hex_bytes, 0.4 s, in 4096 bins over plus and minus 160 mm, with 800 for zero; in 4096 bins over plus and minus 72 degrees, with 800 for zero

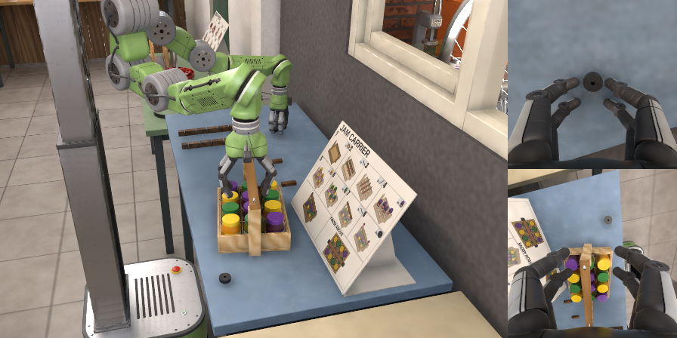R -20 601 1001, 0 100 0, -100 0 -7, 65, tips 18 -41 146, 18 41 146, -18 40 146, -18 -41 146. L 95 822 1835, 0 100 0, 28 0 96, 36, tips 19 25 146, 18 -27 147, -18 -26 147, -18 26 147. Base. Camera 841, 0 48 88, 100 1 0

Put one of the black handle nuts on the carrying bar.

800800800800800800795800800800800800800800800800800800800800803830800800800F088007757CC8008C17B18008C87B18007307B2800800800
